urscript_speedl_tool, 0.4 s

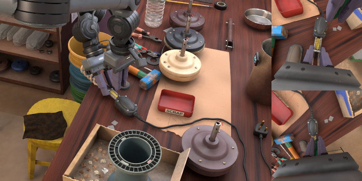R 12 675 790, 0 100 0, -66 0 -75, 13. L -18 760 850, 42 77 -48, -75 0 -66, 25. Camera 782, 6 66 75, 100 -9 0

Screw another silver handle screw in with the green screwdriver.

speedl(in_tool([-0.001, 0.000, 0.000, -0.01, 0.00, 2.05]), a=5) # right
rq_move(254) # right
speedl(in_tool([0.000, 0.000, 0.000, 0.00, 0.00, 0.00]), a=5) # left
rq_move(255) # left
